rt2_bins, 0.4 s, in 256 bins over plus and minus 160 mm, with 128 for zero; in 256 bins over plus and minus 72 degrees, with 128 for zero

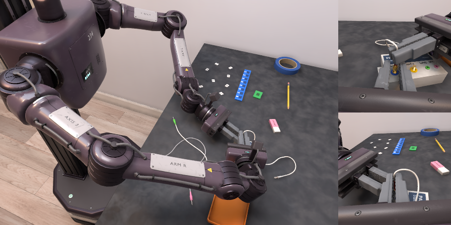R 667 -58 71, -6 97 -21, 100 6 0, 3. L 660 -51 46, 88 -42 -23, -43 -90 0, 15. Camera 546 -589 706, -16 66 -73, 97 23 0

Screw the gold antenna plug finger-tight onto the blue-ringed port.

0 128 127 128 128 128 128 252 127 125 127 127 128 185 255
